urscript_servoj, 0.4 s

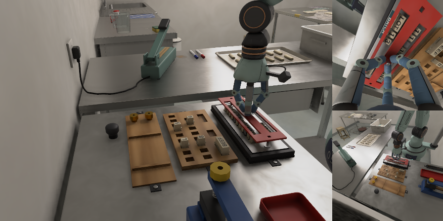R joints 24 9 135 7 31 -38, 285 -130 66, -2 3 -100, 99 12 -1, 10, tips 0 -13 146, 12 7 146, -11 7 146. Torso joints 289. Base. Camera 560 527 420, -6 -89 -46, -100 8 -3
servoj([0.4255, 0.1632, 2.3591, 0.1301, 0.5364, -0.6551])
rq_move(237)
set_thumb([0.000, -0.013, 0.146])
set_index([0.012, 0.007, 0.146])
set_middle([-0.011, 0.007, 0.146])
set_torso([0.289])
set_base([0.000, 0.000, 0.0000])

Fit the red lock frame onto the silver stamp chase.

servoj([0.4264, 0.1878, 2.3663, 0.1382, 0.5050, -0.6564])
set_thumb([0.000, 0.008, 0.135])
set_index([-0.013, -0.009, 0.127])
set_middle([0.014, -0.007, 0.128])
